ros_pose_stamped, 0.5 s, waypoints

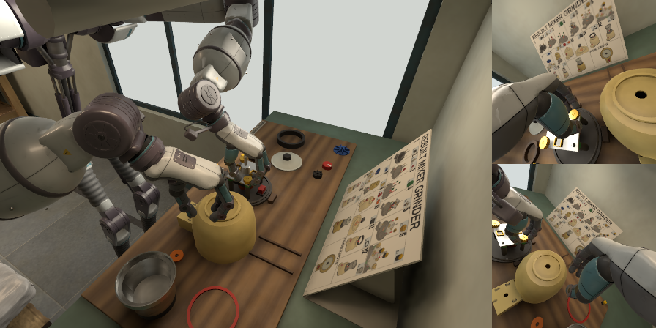R 745 -216 196, 0 1 -100, 86 51 1, 27, tips 22 34 153, 33 82 155, 9 82 155. L 722 2 112, 0 0 -100, -92 -39 0, 27, tips 21 -34 153, 34 -82 155, 9 -82 154. Base. Camera 1026 -507 629, -40 67 -62, 87 50 -2
right_pose: {position: {x: 0.7453, y: -0.2160, z: 0.1962}, orientation: {x: 0.496, y: 0.868, z: 0.003, w: 0.000}}
right_gripper: {position: 0.0275}
right_thumb: {thumb_x: 0.0216, thumb_y: 0.0339, thumb_z: 0.1528}
right_index: {index_x: 0.0335, index_y: 0.0817, index_z: 0.1547}
right_middle: {middle_x: 0.0089, middle_y: 0.0818, middle_z: 0.1546}
left_pose: {position: {x: 0.7224, y: 0.0023, z: 0.1121}, orientation: {x: -0.833, y: 0.553, z: 0.001, w: 0.002}}
left_gripper: {position: 0.0272}
left_thumb: {thumb_x: 0.0211, thumb_y: -0.0342, thumb_z: 0.1532}
left_index: {index_x: 0.0335, index_y: -0.0816, index_z: 0.1547}
left_middle: {middle_x: 0.0089, middle_y: -0.0821, middle_z: 0.1542}
base: {forward: 0.0000, left: 0.0000, turn_left: 0.000}

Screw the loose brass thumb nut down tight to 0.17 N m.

right_pose: {position: {x: 0.7452, y: -0.2158, z: 0.1959}, orientation: {x: 0.496, y: 0.868, z: 0.003, w: 0.000}}
right_gripper: {position: 0.0278}
right_thumb: {thumb_x: 0.0217, thumb_y: 0.0338, thumb_z: 0.1528}
right_index: {index_x: 0.0331, index_y: 0.0814, index_z: 0.1544}
right_middle: {middle_x: 0.0089, middle_y: 0.0820, middle_z: 0.1547}
left_pose: {position: {x: 0.7225, y: 0.0026, z: 0.1121}, orientation: {x: -0.833, y: 0.553, z: 0.001, w: 0.001}}
left_gripper: {position: 0.0152}
left_thumb: {thumb_x: 0.0213, thumb_y: -0.0429, thumb_z: 0.1528}
left_index: {index_x: 0.0336, index_y: -0.0764, index_z: 0.1544}
left_middle: {middle_x: 0.0089, middle_y: -0.0795, middle_z: 0.1544}
